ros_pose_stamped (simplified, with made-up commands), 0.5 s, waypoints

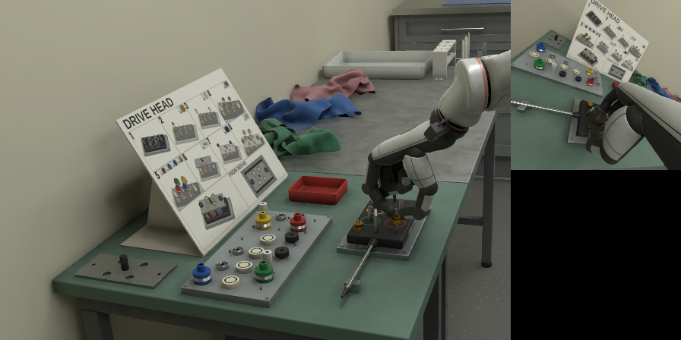R 376 -275 61, 5 3 -100, 79 -61 2, 2, tips 25 49 155, 26 80 157, 9 64 89, -14 61 79, -31 59 72. Base. Camera 444 875 599, 15 -93 -35, -99 -12 -9
pose: {position: {x: 0.3764, y: -0.2746, z: 0.0612}, orientation: {x: -0.897, y: -0.441, z: -0.028, w: 0.003}}
gripper: {position: 0.0015}
thumb: {thumb_x: 0.0248, thumb_y: 0.0490, thumb_z: 0.1547}
index: {index_x: 0.0264, index_y: 0.0798, index_z: 0.1573}
middle: {middle_x: 0.0090, middle_y: 0.0638, middle_z: 0.0886}
ring: {ring_x: -0.0141, ring_y: 0.0611, ring_z: 0.0795}
little: {little_x: -0.0311, little_y: 0.0592, little_z: 0.0721}
base: {forward: 0.0000, left: 0.0000, turn_left: 0.000}

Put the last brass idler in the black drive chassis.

pose: {position: {x: 0.3764, y: -0.2751, z: 0.0497}, orientation: {x: -0.896, y: -0.441, z: -0.056, w: 0.001}}
gripper: {position: 0.0000}
thumb: {thumb_x: 0.0261, thumb_y: 0.0584, thumb_z: 0.1506}
index: {index_x: 0.0279, index_y: 0.0707, index_z: 0.1525}
middle: {middle_x: 0.0090, middle_y: 0.0634, middle_z: 0.0888}
ring: {ring_x: -0.0145, ring_y: 0.0608, ring_z: 0.0796}
little: {little_x: -0.0304, little_y: 0.0588, little_z: 0.0726}
base: {forward: -0.0001, left: -0.0001, turn_left: 0.000}
